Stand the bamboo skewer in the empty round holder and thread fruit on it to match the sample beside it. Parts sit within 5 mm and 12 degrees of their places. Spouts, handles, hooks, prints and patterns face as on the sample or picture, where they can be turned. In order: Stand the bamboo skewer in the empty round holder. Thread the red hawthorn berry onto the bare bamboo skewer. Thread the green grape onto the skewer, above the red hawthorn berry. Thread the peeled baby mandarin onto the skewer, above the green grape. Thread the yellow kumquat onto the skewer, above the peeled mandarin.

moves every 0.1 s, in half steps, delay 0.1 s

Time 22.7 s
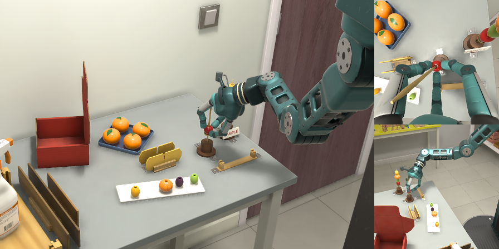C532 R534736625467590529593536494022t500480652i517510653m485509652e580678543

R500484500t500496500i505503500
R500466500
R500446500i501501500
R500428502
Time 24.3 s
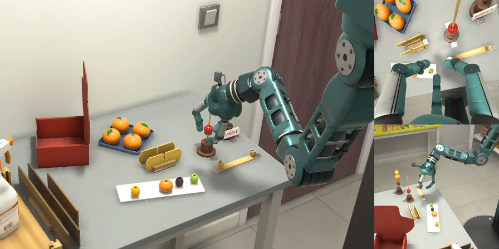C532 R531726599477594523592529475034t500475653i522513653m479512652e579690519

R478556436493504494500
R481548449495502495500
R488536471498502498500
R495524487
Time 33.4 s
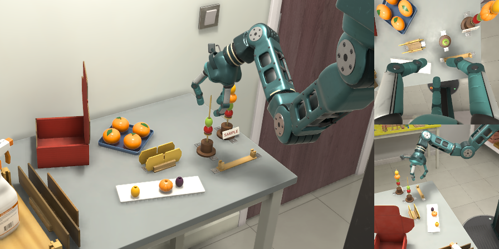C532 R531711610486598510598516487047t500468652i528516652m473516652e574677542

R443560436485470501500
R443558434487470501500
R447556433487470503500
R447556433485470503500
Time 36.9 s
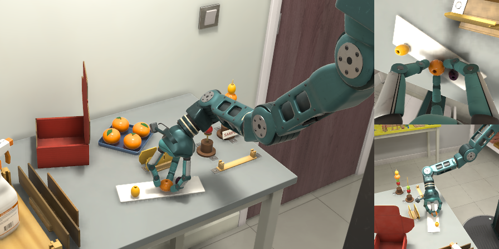C532 R505751577482597481594522527032t500475652i521512653m480512652e562676539

Rt500506498i492495497m506496497
hold
hold
R500488500
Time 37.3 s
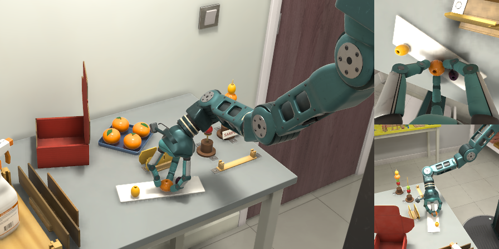C532 R505751577482597481594522527031t500476652i521512652m480512652e562676539

R502472502500502500500
R509452516500512500500
R515436534498526500500
R524428550498536500500
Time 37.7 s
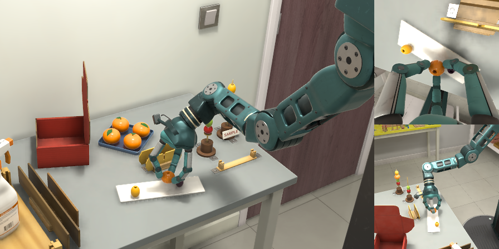C532 R506744580481597482595522520031t500476652i521512653m480512652e563678537

R531430562498542500500
R537434566500542500500t500506498i491496496m507496497
R538432566500542498500t500507497i490495495m508496496
R539432562501542496500t500506498i491496497m507497498
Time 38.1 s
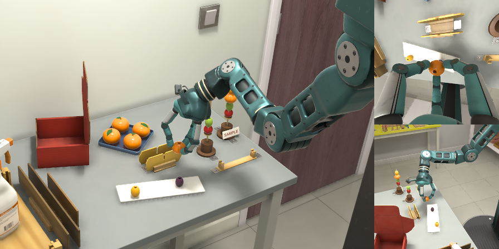C532 R514727595477597489597522486031t500476652i520512652m480512652e569679538

R539432562502542498500i491496497m507496497
R540432560502542498500i492497497
R540430560502542498500i491497497m507497497
R539432562502542498500i491496496m507496497
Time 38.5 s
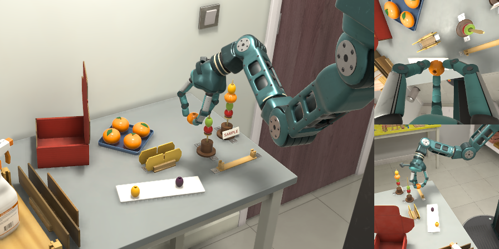C532 R522713607476597497589521460031t500476652i521512653m480512652e571678541

R539436562502542500500i491497497
R537446564502540500500i491497497
R534462561500536502500i491497497m506497498
R521488542500522502500i491497497
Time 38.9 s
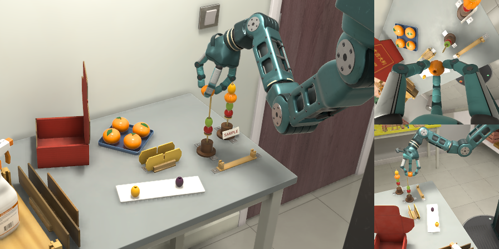C532 R531700623475597505571522433031t500476652i521512653m480512652e573672548

R511508523502510500500i491497497
R504512509500504500500i491497497
R500504500500502500500i491497497m507497497
Ri491497496
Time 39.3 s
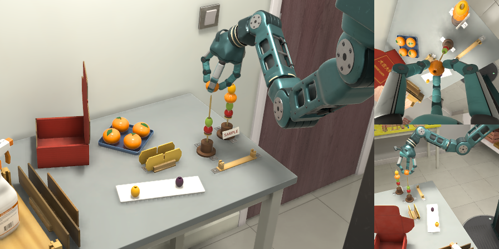C532 R533701626475597507567522429031t500476652i520512653m480512652e574671549

Ri491497496
R500502500i491497497
R500510502i491498497
R500518502i491498497
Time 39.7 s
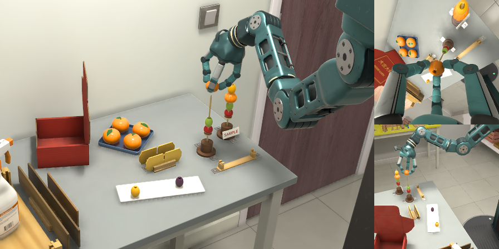C532 R533702626475597507567523429031t500476652i521512653m480512652e574672549

R500520500i491498497
R500520500i491498497
R502522500i491498497
R502526500i491498497
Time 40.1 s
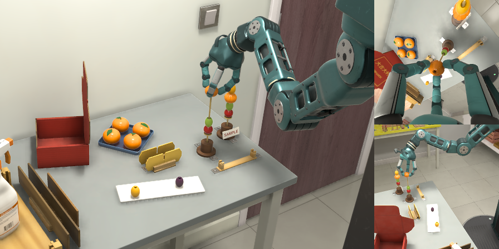C532 R533706626475596507567523429031t500476652i520512652m480512652e574672548

R502536500t500507497i490497496m508496497
R504548501t500508497i489497496m509496497
R506560501t500509496i488497495m510495496
R504568501i488497496m510495496
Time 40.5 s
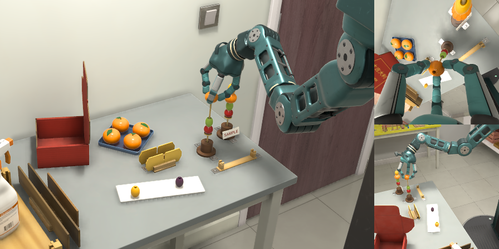C532 R533712627475596508567523430030t500476652i520512652m480512652e574673547

R504566499i488497496m510495496
R502558498i488497496m509495497
R500546498t500509497i488497496
R500534498i488497496
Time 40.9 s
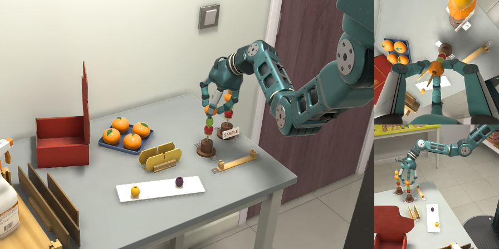C532 R534722627474596508567523429030t500476652i520511652m480512652e575674546

R500522498i488497496m510495496
R500514498i488497496m509495496
R500508498i489497496
R500502498i489497496
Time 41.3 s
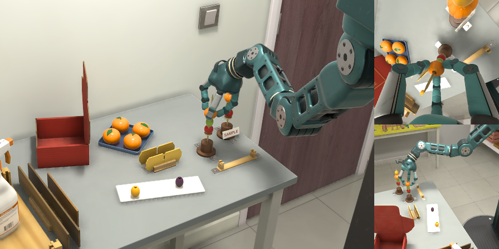C532 R534724627474596508567524430030t500476652i520511652m480512651e575674546

R500502498i488497496m510495496
Ri488497496
Ri488497496
Ri488497496
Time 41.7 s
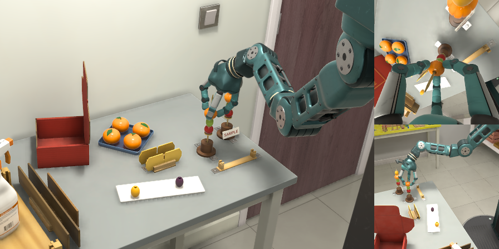C532 R534724627475596507567523429030t500476652i520512652m480512651e575675546

R500502500i488497496
Rt500508497i489497496
Rt500504499i494499498m505497498
R500500500t500499500i500500501m500500501
Ri501501500m499501500
Rt500498500i501501500m499501500
Ri502501499m498501499
Rt500498500
R500492502
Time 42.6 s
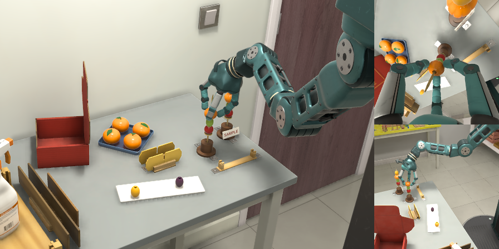C532 R534724626475597507567523429035t500473652i522513652m478513652e575675546

R500478502i502501500
R500458500m499501501
R500438498
R499426487503500497500t500499500i501501500m498501501
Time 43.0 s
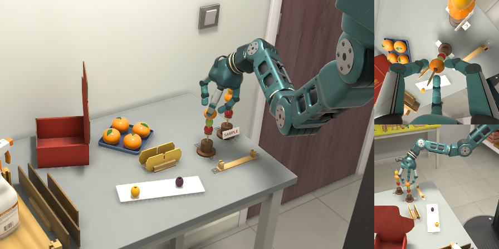C532 R534718627475597507567523429039t500472652i524514652m476514652e575674546

R496422470505500487500
R483454447505498487500
R464498431505494497500
R449534425503490505500
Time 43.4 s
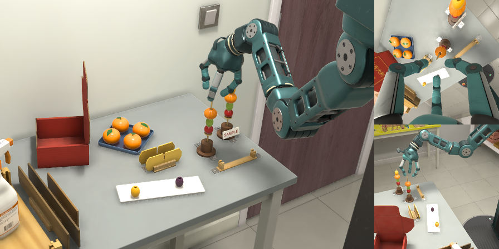C532 R531705619481598511569521431041t500471652i525514652m475514652e572679540

R442546430502488509500
R441548434502486509500
R443548436501482506500
R441548434500482502500
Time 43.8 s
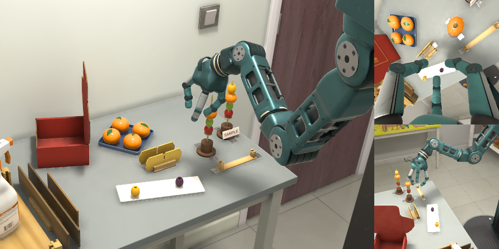C532 R520713605476596511573526437041t500471652i525514652m475514652e572684530

R442546432500482500500
R442546430498482498500
R444546432496484499500
R443546434494488501500
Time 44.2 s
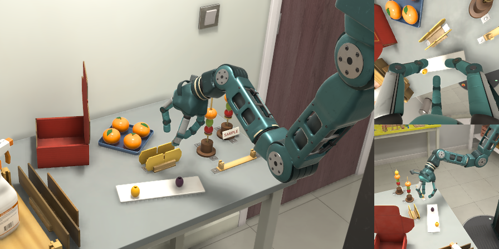C532 R508724590474596507581526448041t500471652i525514652m475514652e570688521

R444548432492490500500
R445546436494490501500
R445544443496490501500
R457538455496492501500
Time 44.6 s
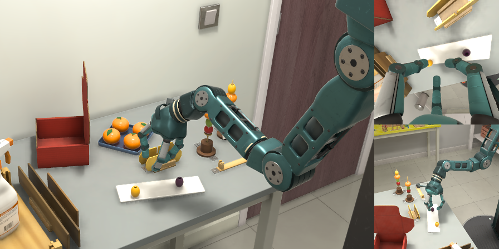C532 R494735574474597500586523455041t500471652i525514652m475514652e566689516

R473528473
R486518489500498500500
hold
hold
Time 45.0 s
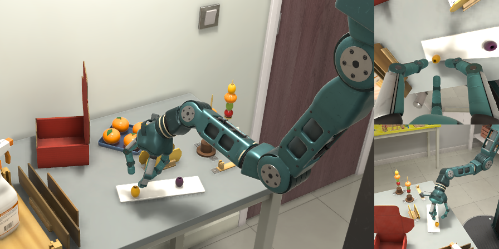C532 R488741569474597498587522457041t500471652i525514652m475514652e565689515

hold
hold
R496514499t500503500i498499500m503498500
R492528498t500501500m502499500
R490538498t500505499i494496498m507496498
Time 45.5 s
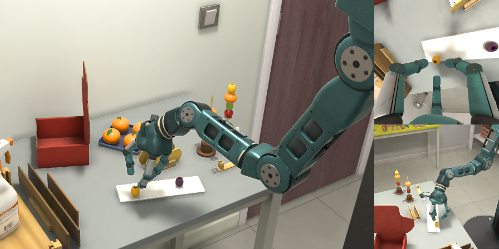C532 R488743569474597498587522457039t500472652i524514652m476514652e564688515

R490540500t500502500i498499500m501499500
R492534500t500502499i497498499m503498499
R494526499t500500501i501500501m499501501
R496514499t500501500i498499500m502499500
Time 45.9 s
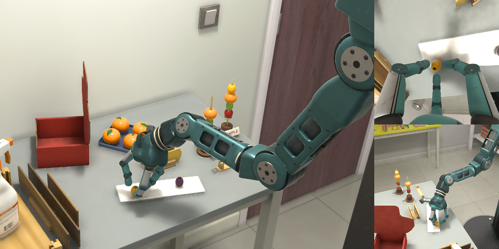C532 R486750568474597498588522457032t500475652i521512651m479512652e563688516

Rt500505499i494497498m506496498
Rt500500501i501500501m499501501
Rm497502501
Rt500500501i501500502m500500502
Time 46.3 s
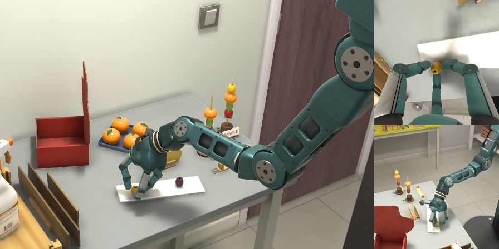C532 R485751568474597498587523457025t500478651i518510651m483510651e562687517

Rt500505500i497498500m504498500
Rt500506500i495497500
Rt500505500i495497500m505497500
Rt500505500i496498500m504497500
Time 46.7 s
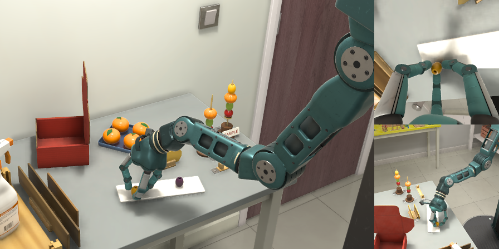C532 R485751568474597498587523457022t500481653i517510653m483510652e562687517

Rt500502499i498499499m502499499
Rt500505497i494497496m506497496
Rt500508495i490494494m510494494
R498500500t500509496i489493494m511494494
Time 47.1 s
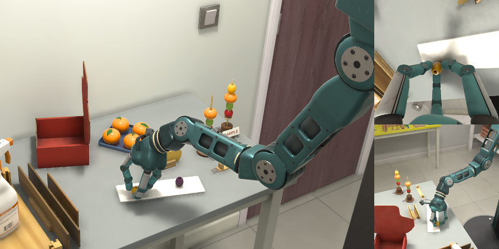C532 R485751568474597498587523457020t500482653i516509653m484509653e562687516

hold
R500498500
hold
hold
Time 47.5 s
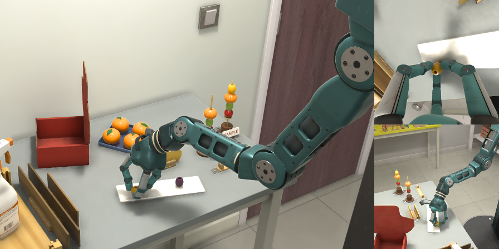C532 R485751568474597498587523457019t500482652i516509652m485509652e562687516

R500484500
R503466503
R513444517498500502500
R526430532
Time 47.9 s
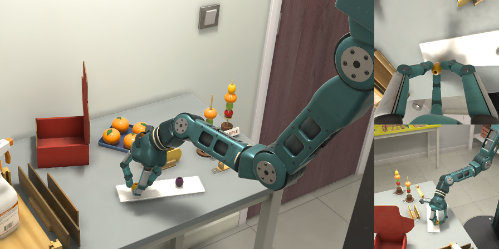C532 R486746569474597498588523457019t500482652i516509652m485509652e563688516

R539424548498502500500
R548430558
R551434565
R553438567
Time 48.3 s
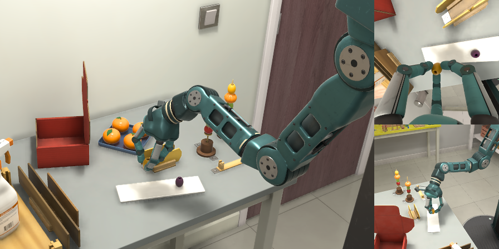C532 R493733578474596497587522456019t500482652i516509652m485509652e565687520

R555440568
R556442568
R556444570
R556448570
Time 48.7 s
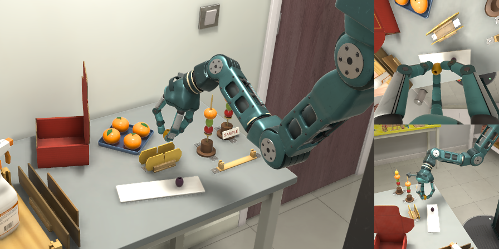C532 R507718594474596497587522456019t500482652i516509652m485509652e567681533

R558450570
R560450573
R560452573
R560456573
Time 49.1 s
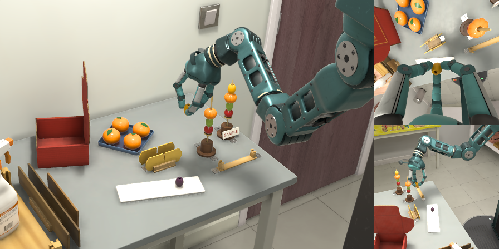C532 R520707610474596497587522456019t500482652i516509652m485509652e571673546

R558462570
R553472565502498500500
R535492545
R519510523
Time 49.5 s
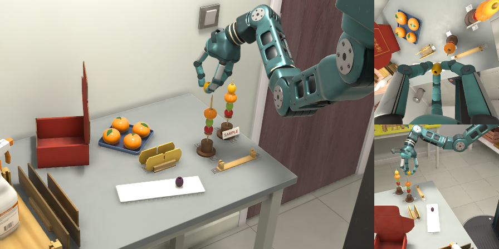C532 R530700623474596497587523457019t500482652i516509652m485509652e574665555

R506510508
hold
hold
R500510500
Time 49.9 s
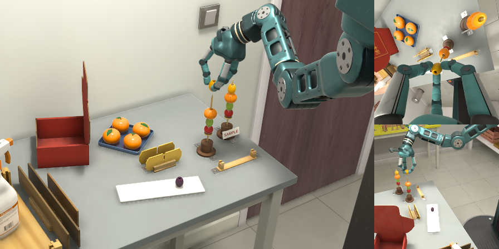C532 R533701626474596497587523457019t500482652i516509652m485509652e576663557

R502518502
R502522502
R502520502
R500522500
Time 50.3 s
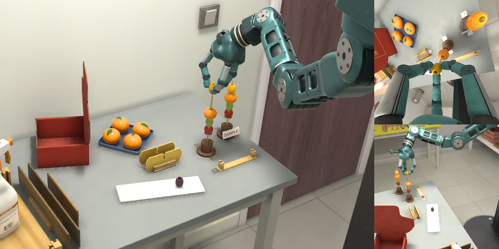C532 R533704627474596497587523457019t500482652i516509652m485509652e576664557

R500524500
R498532498
R498538498
R497542497
